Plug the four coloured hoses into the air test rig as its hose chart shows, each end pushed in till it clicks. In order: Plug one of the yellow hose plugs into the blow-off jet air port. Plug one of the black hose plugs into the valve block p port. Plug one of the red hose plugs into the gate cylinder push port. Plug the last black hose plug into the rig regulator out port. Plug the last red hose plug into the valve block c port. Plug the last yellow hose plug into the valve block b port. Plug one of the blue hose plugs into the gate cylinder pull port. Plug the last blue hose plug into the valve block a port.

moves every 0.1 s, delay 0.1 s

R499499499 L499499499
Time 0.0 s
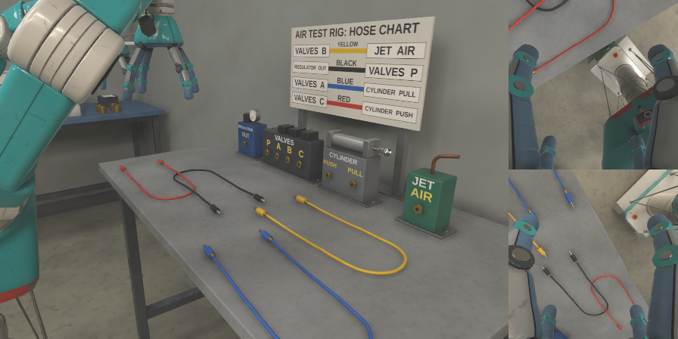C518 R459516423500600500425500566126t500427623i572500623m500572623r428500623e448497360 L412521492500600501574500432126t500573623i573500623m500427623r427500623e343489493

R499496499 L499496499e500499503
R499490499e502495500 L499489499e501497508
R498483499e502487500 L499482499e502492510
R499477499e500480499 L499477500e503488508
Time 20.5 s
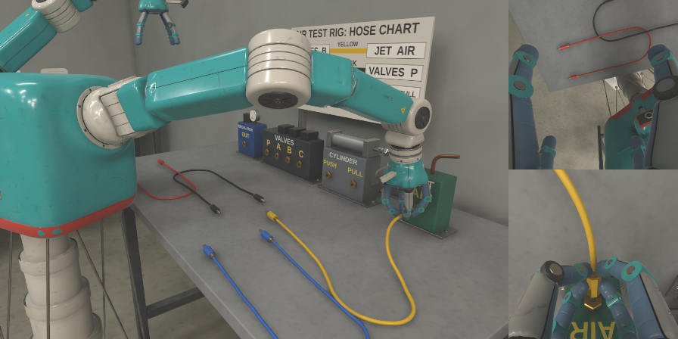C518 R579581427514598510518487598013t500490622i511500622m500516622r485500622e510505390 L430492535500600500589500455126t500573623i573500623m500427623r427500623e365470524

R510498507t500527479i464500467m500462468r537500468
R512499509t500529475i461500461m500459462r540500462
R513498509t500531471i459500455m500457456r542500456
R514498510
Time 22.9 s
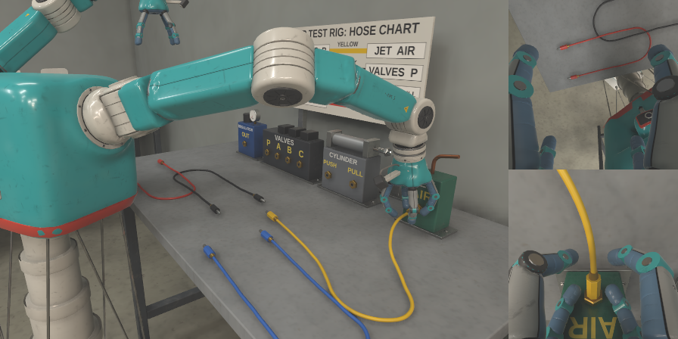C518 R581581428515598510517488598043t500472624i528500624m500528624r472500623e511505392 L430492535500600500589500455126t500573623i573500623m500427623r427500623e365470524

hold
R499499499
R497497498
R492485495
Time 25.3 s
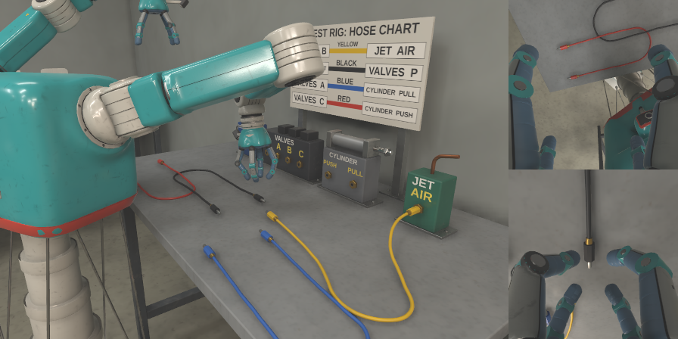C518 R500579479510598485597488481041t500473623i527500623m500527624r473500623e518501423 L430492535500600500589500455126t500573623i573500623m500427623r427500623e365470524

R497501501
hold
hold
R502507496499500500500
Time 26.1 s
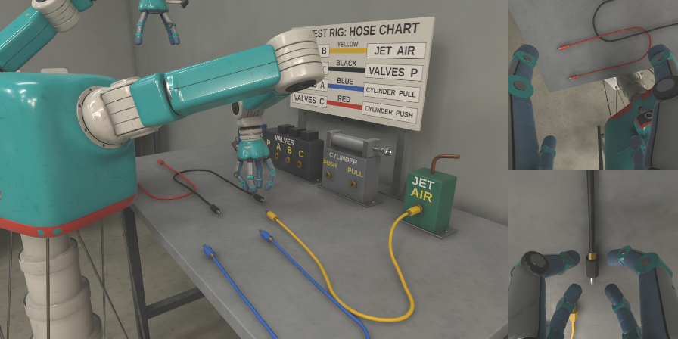C518 R501588477510598484597487481041t500473623i527500623m500527624r473500623e519504424 L430492535500600500589500455126t500573623i573500623m500427623r427500623e365470524

R501513500t500504500i495500500m500495500r504500500
R500507500t500505500i494500500m500494500r505500500
Rm500494500r505500500
R501503498t500504500i495500500m500494499r505500500
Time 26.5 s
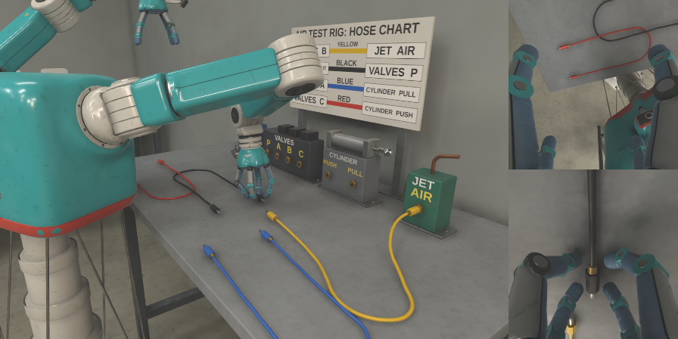C518 R500591478511598484597486481032t500477623i522500623m500522624r477500623e519505426 L430492535500600500589500455126t500573623i573500623m500427623r427500623e365470524

Rt500504500i495500500m500494499r505500500
Rt500504500i495500500m500494500r505500500
Rt500504500i495500500m500495500r505500500
Rt500504501i495500500m500501500r501500500
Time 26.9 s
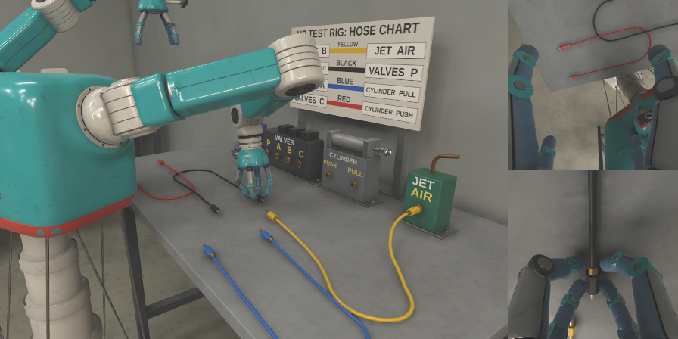C518 R501591478510598484597487481023t500481623i517500623m500517624r481500624e519505426 L430492535500600500589500455126t500573623i573500623m500427623r427500623e365470524

Rt500504501i495500500m500501500
Rt500504500i495500500
Rt500505500i495500500
Rt500505500i500500499
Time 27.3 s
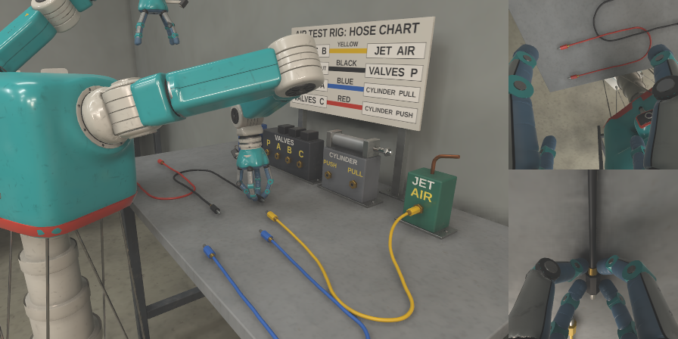C518 R501591478510598484597487481020t500485623i513500624m500518624r481500624e519506426 L430492535500600500589500455126t500573623i573500623m500427623r427500623e365470524

Rt500512493i480500488m500479488r522500488
R501500498t500526481i463500469m500462471r539500471
R501486498500498500500t500533470i456500451m500455454r545500454
R499469501500494500500i457500452
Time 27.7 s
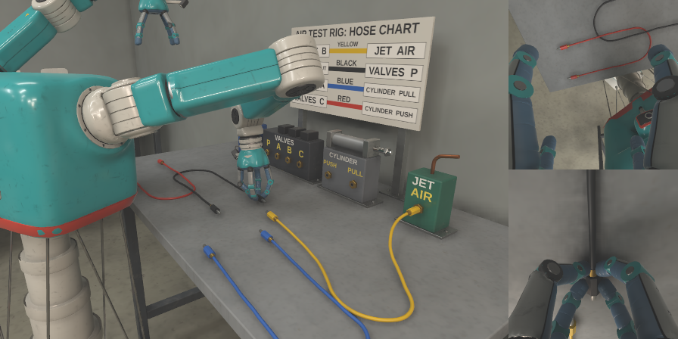C518 R501589477511598484597487482013t500489622i511500622m500516622r484500622e519505425 L430493535500600500589500455126t500573623i573500623m500427623r427500623e365470524

R496458509500484500500t500531472i458500453
R494457518500475500500e495484507
R492466529500471500500t500530473
R491479537501469500500
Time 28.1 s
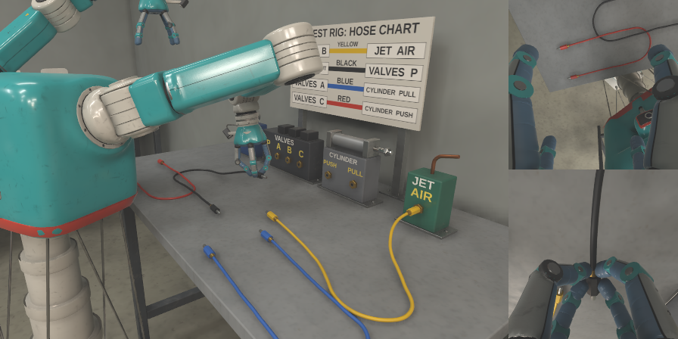C518 R499573485515598488598487514013t500489621i511500622m500515622r484500622e518499427 L430492535500600500589500455126t500573623i573500623m500427623r427500623e365470524

R490490540501468500500
R490495540500468499500
R489498540500467500500
R489499540501467500500
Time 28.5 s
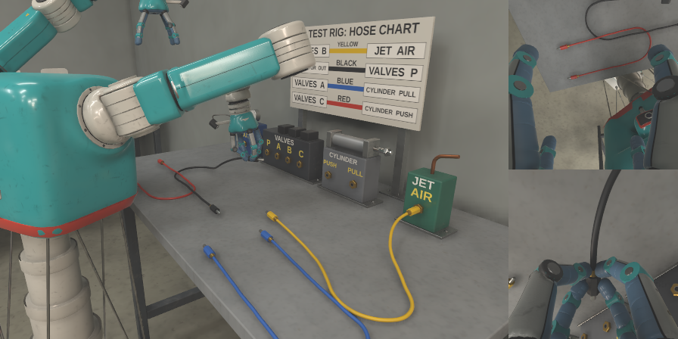C518 R495571503518598496581488558013t500489621i511500622m500515622r484500622e516499441 L430492535500600500589500455126t500573623i573500623m500427623r427500623e365470524

R490499540501468500500e492501531
R490499541500468500500
R491500544500468500500
R494504545501470500500
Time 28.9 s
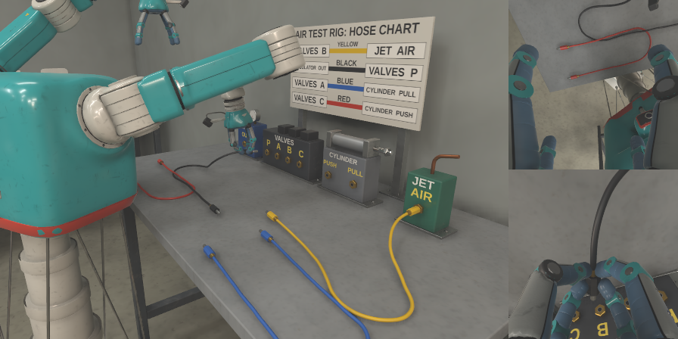C518 R490571521516599504545488588013t500489621i511500622m500515622r484500623e512501455 L430492535500600500589500455126t500573623i573500623m500427623r427500623e365470524

R501510541501475500500
R507515534500481500500
R511516523500490499500
R511514513501497499500
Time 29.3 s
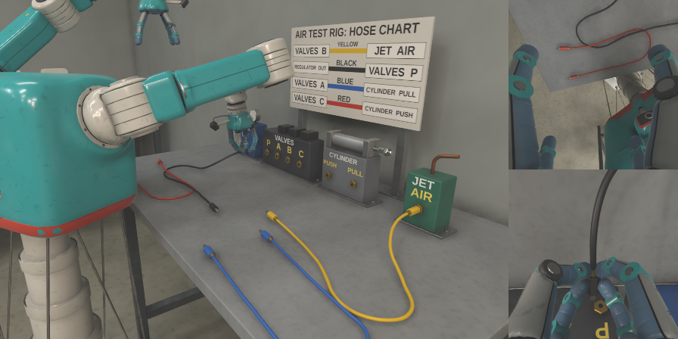C518 R493578537514599508519489598013t500489621i511500622m500515622r484500622e509507465 L430492535500600500589500455126t500573623i573500623m500427623r427500623e365470524

R507507505
hold
hold
hold
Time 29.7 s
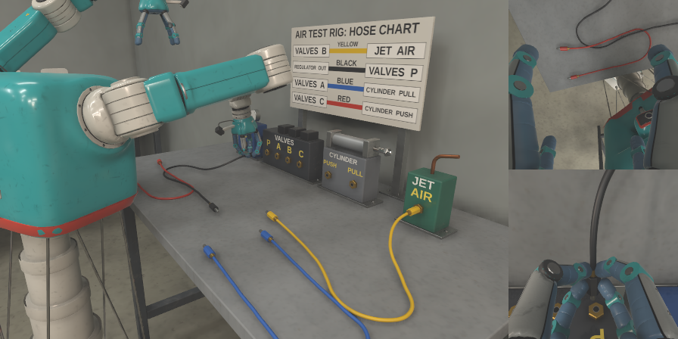C518 R494580538514599509519488598013t500489621i511500622m500515622r484500622e509509466 L430492535500600500589500455126t500573623i573500623m500427623r427500623e365470524

hold
hold
hold
hold
R500498498
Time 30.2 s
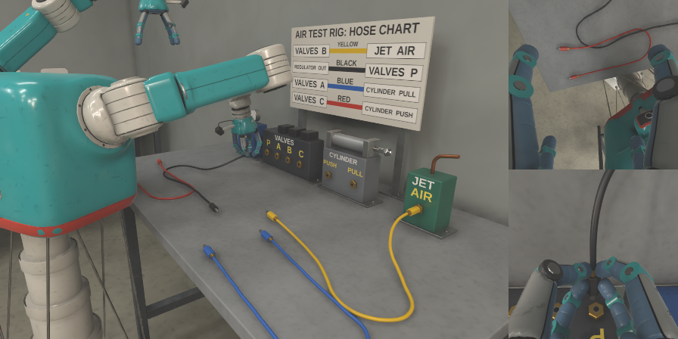C518 R494580538514599509519488597013t500489621i511500622m500515622r484500622e509508466 L430492535500600500589500455126t500573623i573500623m500427623r427500623e365470524

hold
R499498499
hold
R501499501
R504500504
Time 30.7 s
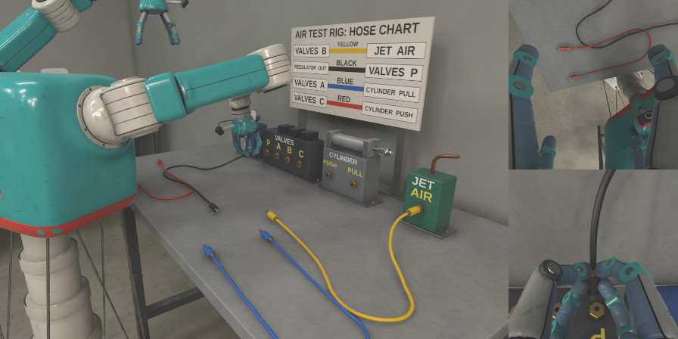C518 R495580538515598509519488597013t500489621i511500622m500515622r484500623e509508466 L430492535500600500589500455126t500573623i573500623m500427623r427500623e365470524

R506500506e497500505
R507500507501499500500
R507500506501499499500
R507501505
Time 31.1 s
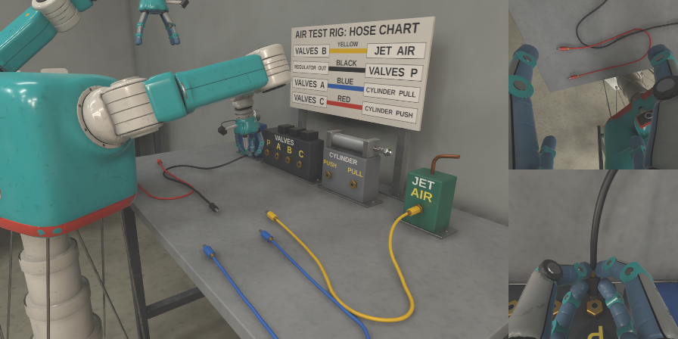C518 R497581541514598510518487598013t500489621i511500622m500515622r484500623e508509467 L430492535500600500589500455126t500573623i573500623m500427623r427500623e365470524

R506500505
R505499504
R504498502
R505498502
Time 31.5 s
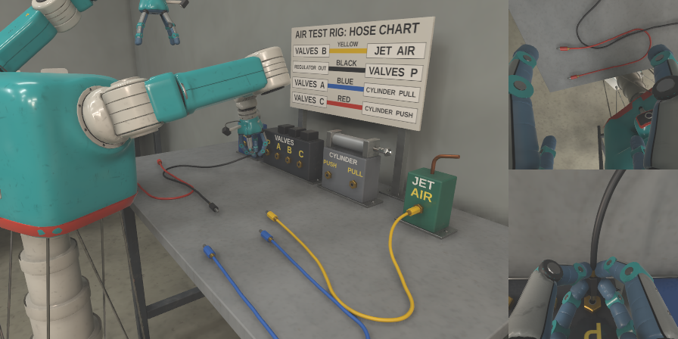C518 R500581543515598510518487598013t500489621i511500622m500515622r484500623e507510469 L430492535500600500589500455126t500573623i573500623m500427623r427500623e365470524

R506498503
R507498504
R509498506
R512498508501500499500
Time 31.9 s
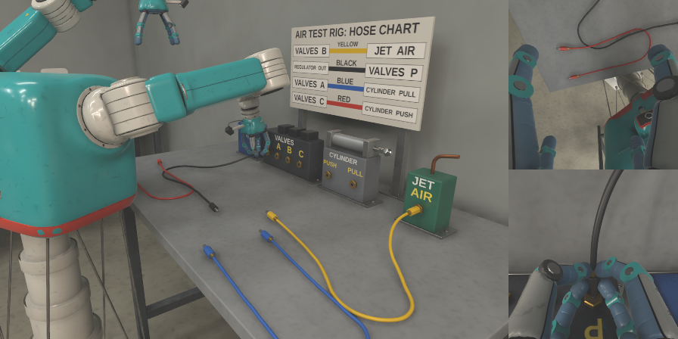C518 R502581544515598510518488598013t500489621i511500622m500515622r484500623e507511470 L430492535500600500589500455126t500573623i573500623m500427623r427500623e365470524

R512498508
R514498509
R513498509
hold
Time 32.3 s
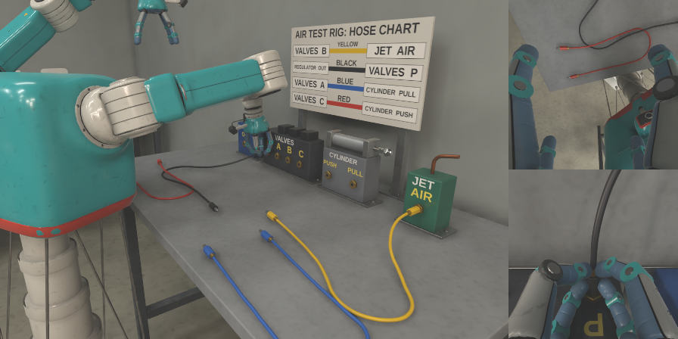C518 R504581546514599509518489598013t500489621i511500622m500515622r484500623e506512471 L429492534500600501589500455126t500573623i573500623m500427623r427500623e365470524

R509498506
R505498503
R501498501
R498498499
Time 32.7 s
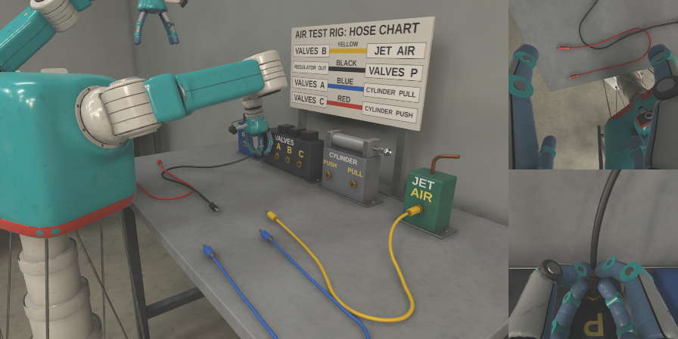C518 R504581546515598509518488598013t500489621i511500622m500515622r484500623e507512470 L430492535500600500589500455126t500573623i573500623m500427623r427500623e365470524

R497498498
hold
hold
L487506502
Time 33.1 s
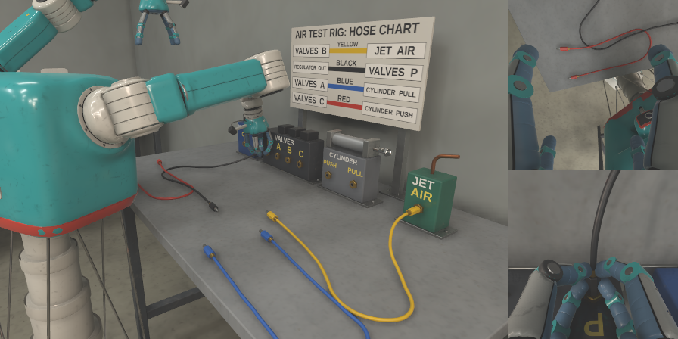C518 R504581546515598510518487597013t500490621i511500622m500515623r484500623e507511470 L430493535500600500589500455126t500573623i573500623m500427623r427500623e365470524

L474515507
L462523513
L457528514
L454530514
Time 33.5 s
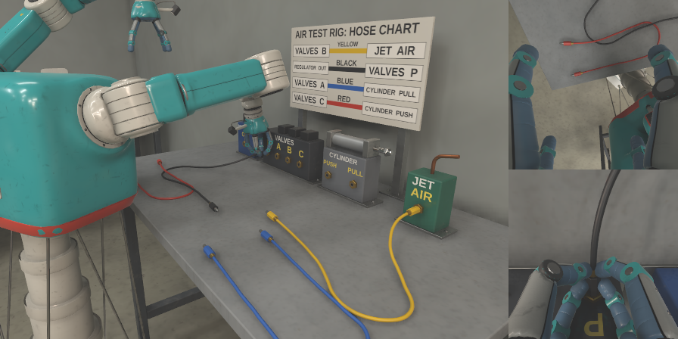C518 R504581546515598510518487597013t500490621i511500622m500515623r485500623e507511470 L419501539500600500589500455126t500573623i573500623m500427623r427500623e346470539

L452530514
L452531514
L452531514e449512516
L453531514
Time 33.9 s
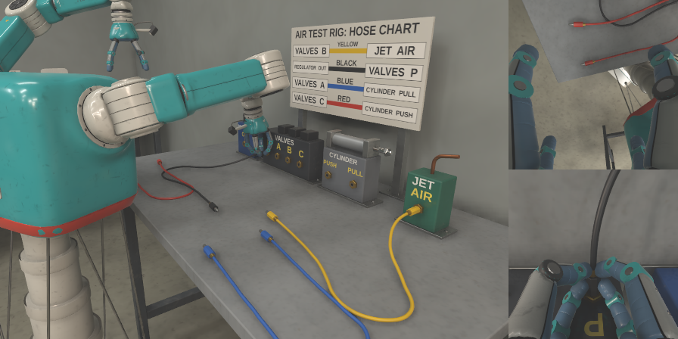C518 R504581546515598510518487597013t500490621i511500622m500515623r485500623e507511470 L398515546501600500589499455126t500573623i573500623m500427623r427500623e324475549

Rt500530474i459500454m500457455r543500455 L453531514501500500500
Rt500521483i467500470m500465470r535500470 L453531515
Rt500501497i492500493m500488492r512500492 L452531515
Rt500486502i513500501m500508500r492500500 L452531515e454517498
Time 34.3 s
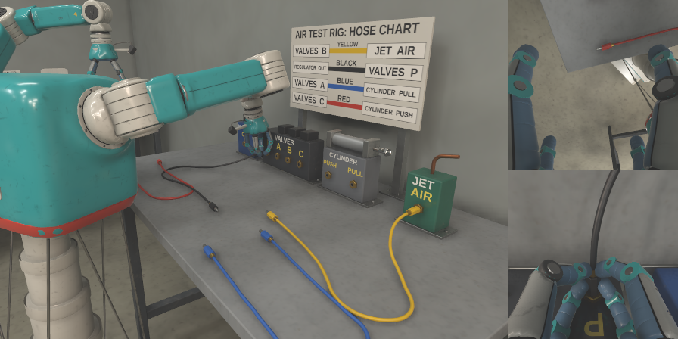C518 R504581546515598510518487597013t500489621i511500622m500516623r484500623e507512470 L378529553501600501589500455126t500573623i573500623m500427623r427500623e303483552

Rt500484502i517500501m500512500r488500500 L453530515
R496498498t500483503i518500502m500513501r487500501 L453530514
R497496498t500492501i511500501m500509501r491500501 L455530514
R492485495t500499501i503500501m500503501r497500501 L460526513
